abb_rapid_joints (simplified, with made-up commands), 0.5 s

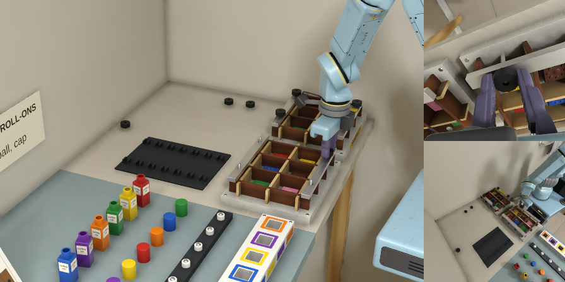R joints -50 25 -53 143 37 33 131, 360 33 80, 0 0 -100, 3 100 0, 23. Torso joints 456. Camera -123 1366 855, 45 -75 -48, -86 -52 1
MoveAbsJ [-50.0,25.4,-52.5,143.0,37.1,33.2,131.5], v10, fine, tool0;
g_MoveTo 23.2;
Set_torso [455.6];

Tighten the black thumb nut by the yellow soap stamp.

MoveAbsJ [-55.4,28.9,-59.8,143.8,43.2,37.0,149.0], v60, fine, tool0;
g_MoveTo 0.3;
